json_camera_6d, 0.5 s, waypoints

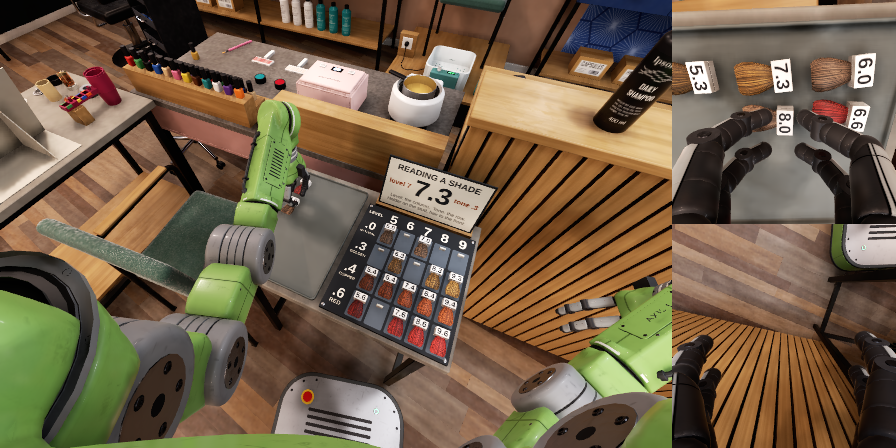R 554 212 602, 0 55 83, -98 -15 10, 126, tips 18 -74 147, 18 74 147, -18 74 147, -18 -74 147. L -123 -84 837, 0 56 83, 48 -73 49, 22, tips 19 19 146, 18 -19 147, -18 -20 147, -18 19 147. Base. Head 10 56. Camera 694, 0 -55 -83
{"right": {"position": [0.554, 0.212, 0.602], "rotation": [-0.181, 0.819, -0.544, -0.984, -0.151, 0.099], "gripper": 0.126, "thumb": [0.018, -0.074, 0.147], "index": [0.018, 0.074, 0.147], "middle": [-0.018, 0.074, 0.147], "ring": [-0.018, -0.074, 0.147]}, "left": {"position": [-0.123, -0.084, 0.837], "rotation": [-0.879, -0.395, 0.267, 0.477, -0.731, 0.489], "gripper": 0.022, "thumb": [0.019, 0.019, 0.146], "index": [0.018, -0.019, 0.147], "middle": [-0.018, -0.020, 0.147], "ring": [-0.018, 0.019, 0.147]}, "base": [0.000, 0.000, 0.000], "head": [0.181, 0.982]}

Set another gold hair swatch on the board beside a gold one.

{"right": {"position": [0.554, 0.212, 0.602], "rotation": [-0.181, 0.820, -0.544, -0.984, -0.151, 0.100], "gripper": 0.126, "thumb": [0.018, -0.074, 0.147], "index": [0.018, 0.074, 0.147], "middle": [-0.018, 0.074, 0.147], "ring": [-0.018, -0.074, 0.147]}, "left": {"position": [-0.125, -0.075, 0.855], "rotation": [-0.884, -0.387, 0.261, 0.467, -0.736, 0.490], "gripper": 0.022, "thumb": [0.019, 0.019, 0.146], "index": [0.018, -0.019, 0.147], "middle": [-0.018, -0.020, 0.147], "ring": [-0.018, 0.019, 0.147]}, "base": [0.000, 0.000, 0.000], "head": [0.180, 0.982]}
